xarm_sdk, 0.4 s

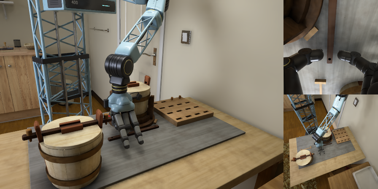R 604 -168 43, 0 0 -100, 94 -35 0, 29, tips 0 -27 158, 30 122 159, 0 25 160, -30 125 157. Base. Camera 1130 -683 471, -59 73 -34, 77 63 3
arm.set_servo_cartesian([604.3, -167.7, 43.2, 179.9, -0.1, 69.7])
arm.set_gripper_position(160)
arm.move_thumb(0.0, -27.4, 157.8)
arm.move_index(30.3, 122.5, 159.0)
arm.move_middle(0.0, 24.6, 160.3)
arm.move_ring(-30.3, 124.5, 157.0)
base.move(0.0, 0.0, 0.0)

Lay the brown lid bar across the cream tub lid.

arm.set_servo_cartesian([603.6, -168.1, 40.2, 179.6, -0.1, 69.7])
arm.set_gripper_position(155)
arm.move_thumb(0.0, -26.9, 157.6)
arm.move_index(30.3, 125.3, 156.3)
arm.move_middle(0.0, 25.3, 160.4)
arm.move_ring(-30.3, 124.5, 156.9)
base.move(-0.1, -0.1, 0.0)
